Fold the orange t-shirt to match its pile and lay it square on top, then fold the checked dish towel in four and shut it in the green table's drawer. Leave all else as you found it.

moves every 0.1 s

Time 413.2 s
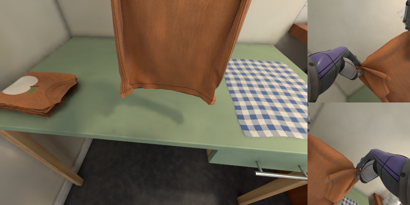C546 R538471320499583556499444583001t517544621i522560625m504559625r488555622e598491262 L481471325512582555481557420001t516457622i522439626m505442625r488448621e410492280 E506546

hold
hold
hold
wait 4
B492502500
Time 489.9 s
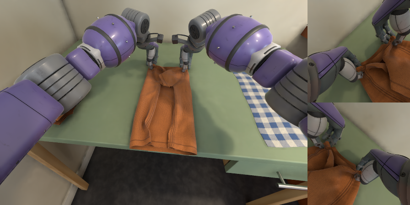C546 R532583381500600495499505600009t516539622i521562624m504564625r487561622e565539292 L497583387499600496466496406010t516462622i521438625m504437625r487439622e452543302 E506546

Rt500505499i500495499 L499504499499500501500t501491497i500507498m500504499r500502500
R500503499t500507498i500494498m501496499r500499500 L499503499t501490497i500507498m500504499
R500503498t501512496i500491497m501495499r500498500 Lt501489496i500508498m500504499r500502500
Rt501512495i500491497 L499502499t501490496i500508498m500504499
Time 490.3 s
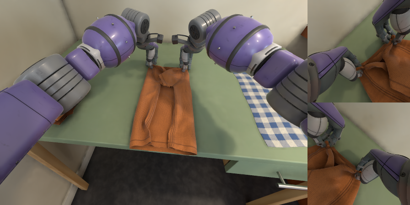C546 R532583380500600495499505600003t516542621i521560624m504561624r487559622e566539291 L497583386498600495467495406002t516457621i521441624m504441624r487442622e452543302 E506546

R501503499t501512495i499490497m500495498 Lt501489496i499509497r500502500
R501503499t501512495i499490497m500495498r500499500 L500503498t501488496i499510497m501504499
Lt501488495
R500504499t501512495i500489496r500499500 L499503499t501488495i500511497m500504499r500501500
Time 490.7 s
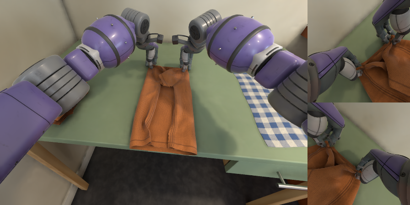C546 R532583380500600495499505600002t516543621i521560625m504561624r487557622e566539291 L497583386498600496467495406001t516457621i520440625m505441624r487443622e451544302 E506546

R500504499 Lt501487495i500512496m500505498r500502500
Rm500495498
R500503499
Li499512496m500505498
Rt501513495
L499503499r500501500
Rr500499500 Lt501486494i500513496
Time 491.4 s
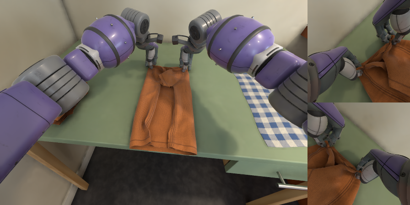C546 R532583380500600495499505600002t516543621i521560624m504561624r487557622e567539291 L497583386498600496466495406001t516457622i520440625m504442624r487445622e451544302 E506546

R500504500m500494498
hold
R500503500 Lm500505498
Li499513495
hold
Lt501485494m501506498
hold
Lr500501500
R500502499 L500502499i500514495
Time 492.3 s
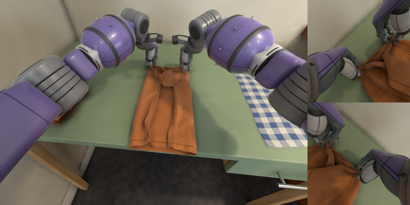C546 R532583380500600495499505600002t516543621i521560624m503560625r487556622e567539291 L496583386498600496466495406000t516457622i521441625m504443625r487446622e451544302 E506546

R500501497 L499501498
R500501496 L499501496
R500501495i499488496 L499501495
R499501494 L500501493t501484493
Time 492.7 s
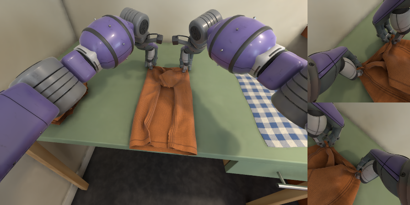C546 R532583378500600495499505600002t516543621i521560625m504560624r487556622e568540291 L496583384498600495467495406000t517457622i522441625m504442625r487447622e449545301 E506546

R500501493 L499501493
R499501492 L499501492
R499501492t501513495r500499500 L499501492
R499501492 L499501492
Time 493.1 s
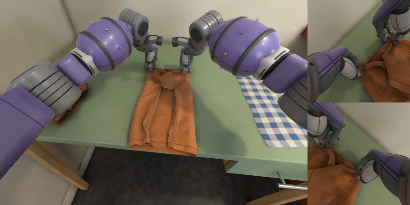C546 R531583375500600495499505600002t516543621i521560625m504560624r487556622e571540289 L496583381498600495466495406000t517457622i522441625m504442625r487447622e446547301 E506546

R500501493 L499501492
R500501495t501514494m501494498 L500501494
R500501496 L499501495
hold
